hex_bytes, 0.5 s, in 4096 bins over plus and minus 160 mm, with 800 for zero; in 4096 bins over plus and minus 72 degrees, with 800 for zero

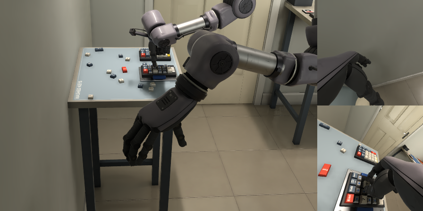R 10 647 1433, 0 100 0, 26 0 97, 4, tips 15 32 124, 21 57 126, 5 45 63, -12 43 56, -28 40 51. L 12 486 651, 0 100 0, 94 0 35, 96, tips 15 12 123, 26 -105 124, 5 -106 125, -16 -106 122, -40 -102 103. Base. Camera 700, 2 51 86, 100 -4 0

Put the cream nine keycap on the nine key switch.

81981F86C800800800EEC7EF75A82A80E8A5838800800800800800800800800800800800800800800800000800800800800800800800800800800800800800800800800800800
